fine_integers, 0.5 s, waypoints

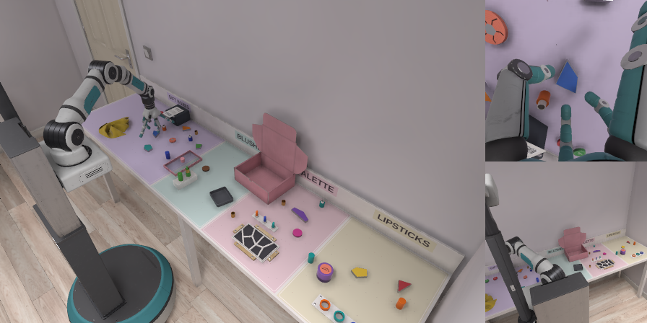R 611 346 52, 0 0 -100, 4 100 0, 62, tips 0 -39 147, 113 -37 129, 23 31 146, -23 32 146, -110 -36 132. Base. Camera -164 -1280 1213, 52 56 -65, 72 -69 -2
61138,34613,5230,-642,-31407,-8,6201,0,-3891,14675,11325,-3695,12874,2313,3147,14635,-2308,3150,14635,-10979,-3581,13197,0,0,0

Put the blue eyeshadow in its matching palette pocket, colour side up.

60930,34889,979,-155,-31399,13,6182,0,-3863,14630,11324,-3672,12877,2322,3153,14629,-2317,3154,14629,-11340,-3685,12831,1,3,0
